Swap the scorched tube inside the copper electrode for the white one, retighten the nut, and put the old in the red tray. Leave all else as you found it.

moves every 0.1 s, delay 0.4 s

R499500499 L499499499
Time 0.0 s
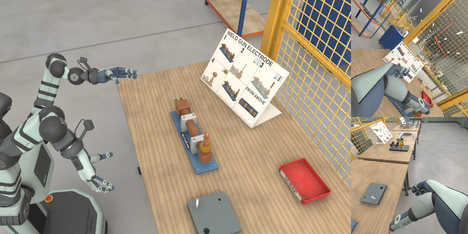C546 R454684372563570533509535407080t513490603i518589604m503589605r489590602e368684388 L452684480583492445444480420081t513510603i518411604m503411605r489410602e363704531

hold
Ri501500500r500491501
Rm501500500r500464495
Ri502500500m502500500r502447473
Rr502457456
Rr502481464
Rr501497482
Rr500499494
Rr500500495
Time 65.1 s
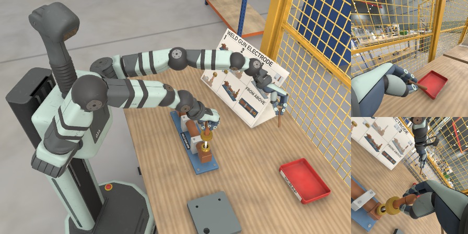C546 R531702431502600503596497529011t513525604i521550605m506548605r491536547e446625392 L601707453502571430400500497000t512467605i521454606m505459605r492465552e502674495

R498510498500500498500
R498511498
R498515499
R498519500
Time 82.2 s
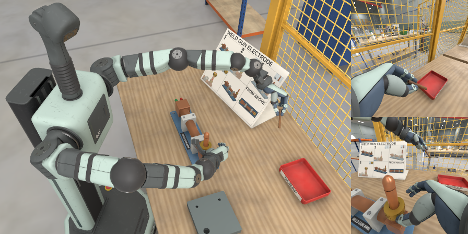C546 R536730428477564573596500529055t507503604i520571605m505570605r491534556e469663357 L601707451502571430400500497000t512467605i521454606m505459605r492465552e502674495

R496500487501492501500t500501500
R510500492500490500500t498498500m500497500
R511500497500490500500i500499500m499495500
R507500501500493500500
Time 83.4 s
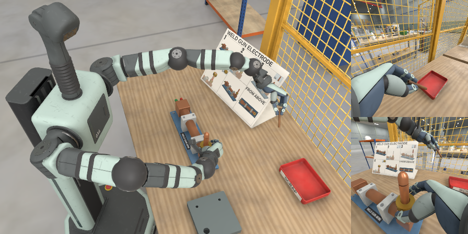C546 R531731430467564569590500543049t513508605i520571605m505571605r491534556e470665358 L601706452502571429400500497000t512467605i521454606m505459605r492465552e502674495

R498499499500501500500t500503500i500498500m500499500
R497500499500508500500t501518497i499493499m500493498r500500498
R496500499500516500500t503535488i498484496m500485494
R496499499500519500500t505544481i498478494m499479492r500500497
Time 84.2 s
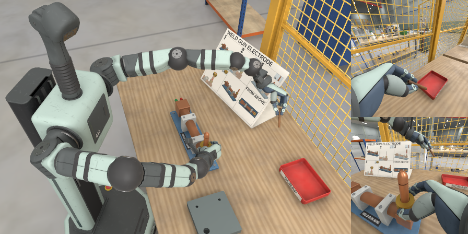C546 R531731429478564574596500529037t512516604i520565605m505565605r491534554e468661356 L601707452502571429400500497000t512467605i521454606m505459605r492465552e502674495

R497501498499521500500t507538484i498478494m500478492r500500498e499494505
R497501498499521500500t508533488i498481496m500481494r500501498
R497500497500521500500t508529490i497483496m499482494r500501498
R497501497500522500500t508526492i497485496m498483494r500501498
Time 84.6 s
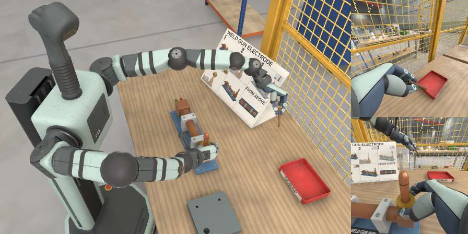C546 R530730430500564577600500500036t510516604i520564605m505565605r491534551e466656355 L601707453502571429400500497000t512467605i521454606m505459605r492465552e502674495

R497501496499521499500t509523494i497486497m498485495
R498500498499514499500t510526493m498484495r500501499
R499500499t510531490i496482495m499483494r500501499
Rt509534489i497481495m500483494
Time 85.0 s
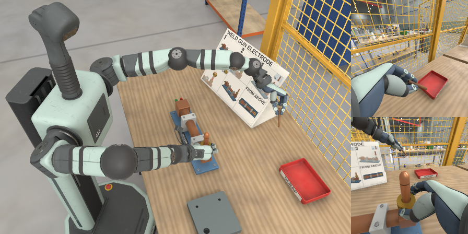C546 R530730430521564574596501472036t509516604i522564606m507566606r491535549e465653358 L601707453502571429400500497000t512467605i521454606m505459605r492465552e502674495

Rt509535488i497481495
R500500501501502501500t509536487i497481495
R499500502500509501500
R499500502500516500500
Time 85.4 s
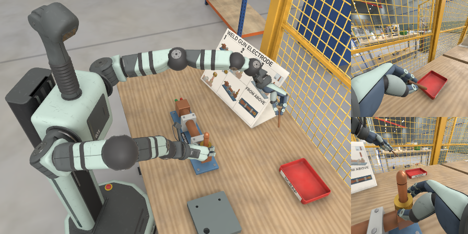C546 R530731429533564569591499458036t511515604i521564605m504562605r491536547e466650364 L600706452502571429400500497000t512467605i521454606m505459605r492465552e502674494

R499500503500520499500t510535488m499485495
R500500503500520499500
R501499503500514500500t512533489i497482495m499486495
Rt505531490i499485496
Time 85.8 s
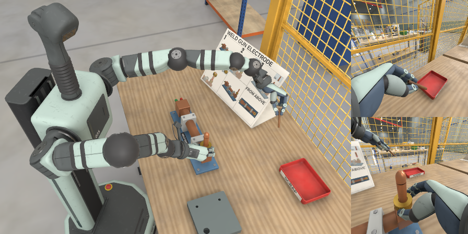C546 R530731429537565566587500451035t511515604i520563605m506562605r491536547e466650366 L600706452502571429400500497000t512467605i521454606m505459605r492465552e502674494

R504500504t505530491i499486497m500488496
Rt507529492m500489496
Rt506522495i499490498m500492497
Rt502507499i500497499m500497499
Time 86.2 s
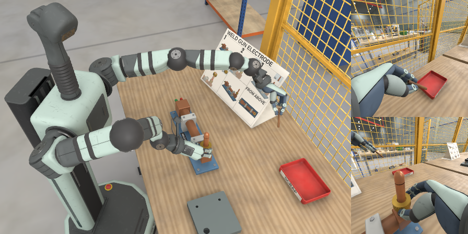C546 R529731428550565557575500434033t509516604i519562605m505561605r491536547e469650378 L600706452502571429400500497000t512467605i521454606m505459605r492465552e502674494

R503499504t501500500i500501500m500501500
Rt501500500
R502500503t501501500i500501500m500502500
Rt501501500i500501500
Rt502500500i500503500m500503500
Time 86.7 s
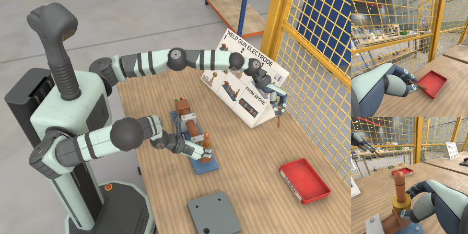C546 R529730428551565557574500433034t507515604i520563605m505560605r491536547e469650379 L600706452502571429400500497000t512467605i521454606m505459605r492465552e502674494

Rt503496500i500506500m500507500r500499502
Rt506493500i500509500m500511500r500498505
Rt506490500i500511500m500511500r500498506
R498499499t503490500i500512500m500511500
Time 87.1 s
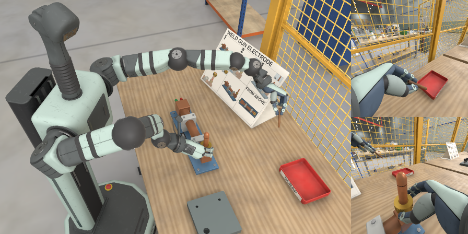C546 R530730429551565557574500433040t506511604i520564605m505563605r491536547e469650380 L601707453502571429400500497000t512467605i521454606m505459605r492465552e502674495

R493494495t501493501r500500504
R489488489t500497501i500504500e494492487
R484483483i501500500e490488481
R482480477i500499500e486486476
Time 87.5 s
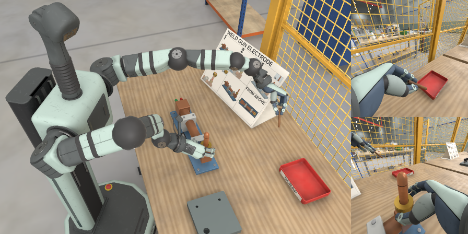C546 R530730429551564557574500433056t512504604i520574605m505573605r491534551e470650380 L601707453502571429400500497000t512467605i521454606m505459605r492465552e502674495

R482478469e480484466
R483479462e475487456
R485481457
R487484457
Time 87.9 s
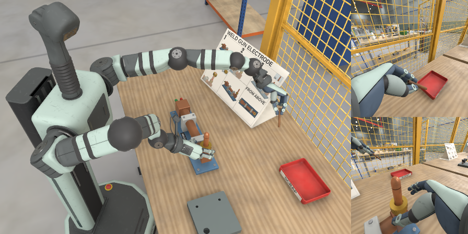C546 R527726425551565557574500433070t512498605i520581605m505580605r491534555e467647375 L601707453502571429400500497000t512467605i521454606m505459605r492465552e502674495

R489486462
R491488470
R494493483
hold
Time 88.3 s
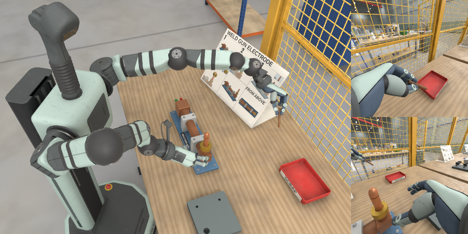C546 R520718410551564557574500433069t513498605i520580605m505580605r491534555e456640358 L601707453502571429400500497000t512467605i521454606m505459605r492465552e502674495

hold
hold
B501499499
B507495495
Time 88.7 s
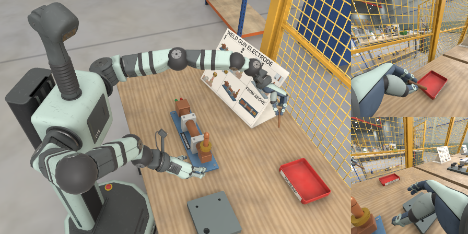C546 R517713397551564557574500433069t513498605i520580605m505580605r491534555e445641343 L600706452502571429400500497000t512467605i521454606m505459605r492465552e502674495

R499499499 B518487489
R501500497501500500500 B529477481
B538470476
B541468473
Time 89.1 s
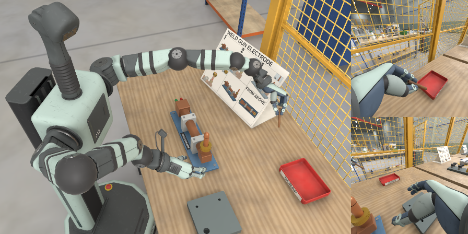C546 R517713397551565556574500433069t513498605i520580605m505580605r491534555e445641343 L601707452502571429400500497000t512467605i521454606m505459605r492465552e502674494

B539470475
B531476479
B520485487
hold
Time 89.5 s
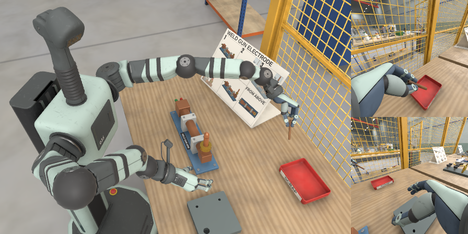C546 R523713381554564554571500429069t513498605i520580605m505580605r491534555e448642329 L609707432499571429400500502000t512467605i521454606m505459605r492465552e513674478

hold
hold
R500500501
hold
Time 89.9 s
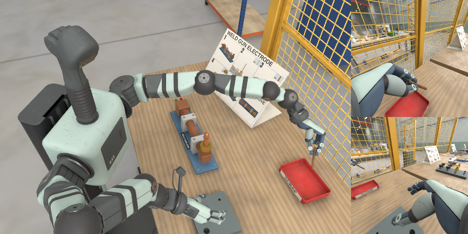C546 R530714359557564551566501425069t513498605i520580605m505580605r491534555e452641314 L620707404494571430400500508000t512467605i521454606m505459605r492465552e526673459

hold
hold
hold
hold
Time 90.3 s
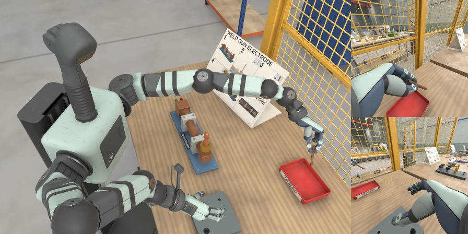C546 R529713361557564551566500425069t513498605i520580605m505580605r491534555e452641314 L619706407495571429400500508000t512467605i521454606m505459605r492465552e526674459

hold
L499514503500495500500
L500529505499490500500
L501539509499487500500
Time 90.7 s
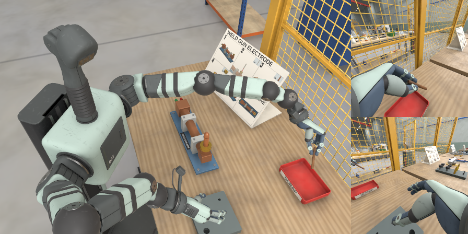C546 R530713360557564551566500425069t513498605i520580605m505580605r491534555e452641313 L619707405494571430400500508000t512467605i521454606m505459605r492465552e526674459

L502543510499485499500
L503548510499483499500
L503549509498483499500
L502548508498485500500
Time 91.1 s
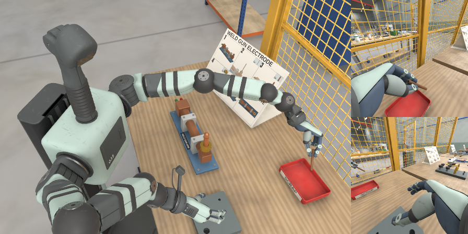C546 R530713360557564551566500425069t513498605i520580605m505580605r491534555e452641313 L620713407499571429400500501000t512467605i521454606m505459605r492465552e526675463

L501544506499488500500
L501538504500491500500
L500531503500494499500
L499524501
